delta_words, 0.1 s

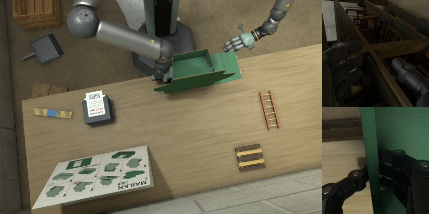R 12 1115 363, 0 100 -1, 98 0 20, 3, tips 0 -11 141, 23 11 144, 0 10 145, -23 10 145. L 372 1226 562, -82 46 -34, 42 89 18, 42, tips 0 33 145, 23 -26 147, 0 -26 147, -23 -26 147. Base. Camera 2009, 0 98 20, 100 0 0

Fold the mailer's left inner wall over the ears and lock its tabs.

R down 8 tipaway 0 close 3t500520490i500490496m500488495r500490496 L right 2 up 13 near 22 cw 1 tipright 1 close 11t500495499i500503500m500504500r500504500 B500500500
